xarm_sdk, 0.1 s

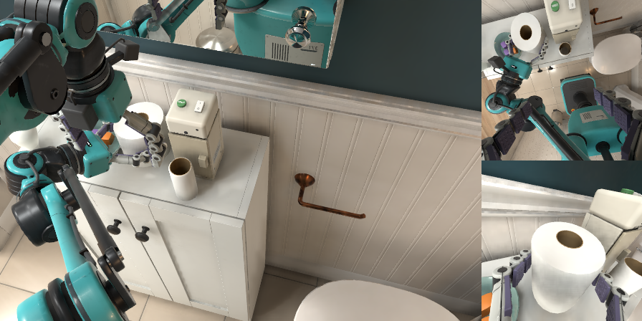R 661 224 917, 77 -54 -34, -57 -82 0, 92. L 485 154 1113, 0 0 -100, 0 -100 0, 116. Camera 163 -146 1663, 53 17 -83, 27 -96 -3
right.set_servo_cartesian([661.2, 223.8, 916.6, 179.6, -69.9, -34.3])
right.set_gripper_position(673)
left.set_servo_cartesian([484.6, 154.1, 1113.5, 180.0, 0.1, -0.1])
left.set_gripper_position(850)

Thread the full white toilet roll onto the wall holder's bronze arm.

right.set_servo_cartesian([661.4, 224.1, 920.0, 179.9, -70.1, -34.6])
right.set_gripper_position(644)
left.set_servo_cartesian([484.7, 154.3, 1113.4, 180.0, 0.1, 0.0])
